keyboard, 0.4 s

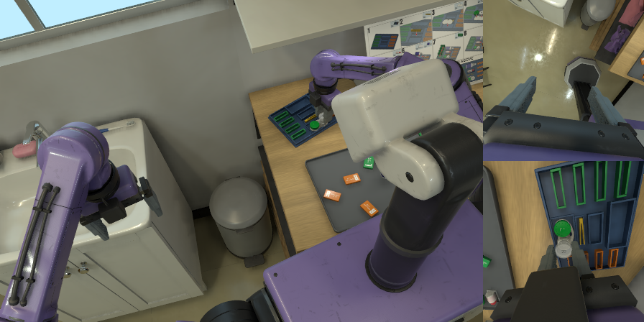R 126 978 829, 0 100 0, -54 0 84, 30. L -295 623 320, 0 100 0, 92 0 40, 94. Base. Camera 1827, -12 82 56, 99 14 0

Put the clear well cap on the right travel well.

R> a1 f12 w1 x3
